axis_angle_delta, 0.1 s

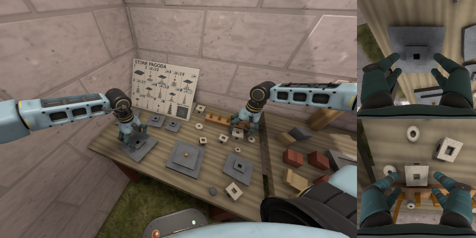R 427 -418 771, 0 0 -100, 53 85 0, 67, tips 19 -42 131, 19 42 131, -19 42 131, -19 -42 131. L 489 105 777, 0 0 -100, 67 -74 0, 66, tips 19 41 131, 19 -41 132, -19 -41 132, -19 41 131. Base. Camera 131 -20 1252, 66 -16 -73, -23 -97 0

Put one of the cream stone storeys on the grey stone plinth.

right position: 0.0 0.0 0.0; rotation: 0.45 0.89 -0.04 0.1; gripper: 6.8; thumb: 0.0 0.0 0.0; index: 0.0 0.0 0.0; middle: 0.0 0.0 0.0; ring: 0.0 0.0 0.0
left position: 0.0 0.0 0.0; rotation: -0.55 -0.74 -0.39 0.1; gripper: 6.6; thumb: 0.0 0.0 0.0; index: 0.0 0.0 0.0; middle: 0.0 0.0 0.0; ring: 0.0 0.0 0.0
base: 0.0 0.0 0.0
